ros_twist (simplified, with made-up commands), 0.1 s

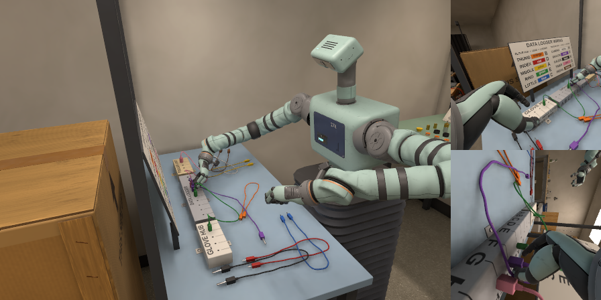R 589 -213 892, 69 7 -72, 1 99 10, 15, tips 13 20 104, 13 59 105, 5 36 62. L 439 243 1057, 1 -64 -77, -95 25 -21, 14, tips 13 -20 104, 13 -58 105, 5 -36 62. Base. Camera 768 888 1535, -26 -88 -40, -95 30 -5

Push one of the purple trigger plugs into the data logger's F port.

right_twist: {linear: {x: -0.031, y: -0.010, z: 0.043}, angular: {x: 0.00, y: 0.00, z: 0.00}}
right_gripper: {position: 0.022}
right_thumb: {thumb_x: 0.002, thumb_y: -0.011, thumb_z: 0.002}
right_index: {index_x: 0.000, index_y: 0.000, index_z: 0.000}
right_middle: {middle_x: 0.000, middle_y: 0.000, middle_z: 0.000}
left_twist: {linear: {x: 0.003, y: -0.001, z: -0.001}, angular: {x: 0.00, y: 0.00, z: 0.00}}
left_gripper: {position: 0.014}
left_thumb: {thumb_x: 0.000, thumb_y: 0.000, thumb_z: 0.000}
left_index: {index_x: 0.000, index_y: 0.000, index_z: 0.000}
left_middle: {middle_x: 0.000, middle_y: 0.000, middle_z: 0.000}
cmd_vel: {linear: {x: 0.000, y: 0.000}, angular: {z: 0.00}}
